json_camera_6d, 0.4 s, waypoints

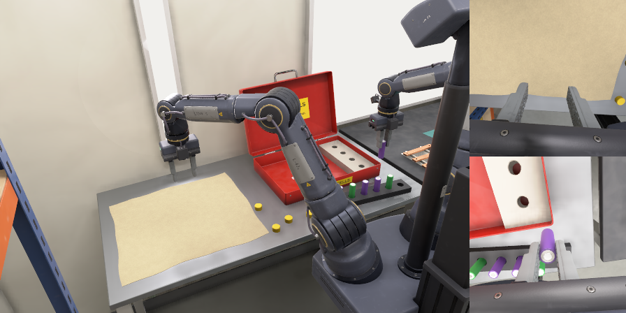R 549 -48 1346, 8 86 50, 95 -21 21, 20. L -156 56 1128, 8 86 50, 93 -24 27, 50. Base. Camera 826, -8 -86 -50
{"right": {"position": [0.549, -0.048, 1.346], "rotation": [-0.289, -0.460, 0.840, 0.954, -0.209, 0.214], "gripper": 0.020}, "left": {"position": [-0.156, 0.056, 1.128], "rotation": [-0.359, -0.445, 0.820, 0.930, -0.244, 0.274], "gripper": 0.050}, "base": [0.000, 0.000, 0.000]}

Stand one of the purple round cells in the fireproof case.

{"right": {"position": [0.467, -0.105, 1.466], "rotation": [-0.350, -0.450, 0.821, 0.934, -0.239, 0.267], "gripper": 0.000}, "left": {"position": [-0.156, 0.056, 1.128], "rotation": [-0.359, -0.445, 0.820, 0.930, -0.245, 0.274], "gripper": 0.051}, "base": [0.000, 0.000, 0.000]}
